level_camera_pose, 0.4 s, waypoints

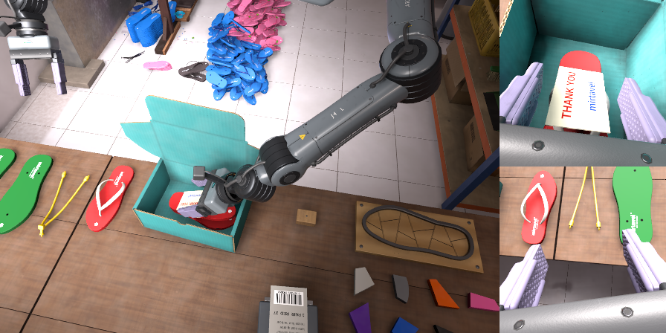R -508 571 618, 3 77 -64, -100 0 -4, 78. L -145 722 403, -74 64 22, 28 0 96, 78. Base. Camera 804, 0 83 56, 100 0 0
R373643404503577436400500496078 L464680351426564522528500596078 B500500500

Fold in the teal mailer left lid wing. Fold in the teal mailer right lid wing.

L466665350426564521528500596078
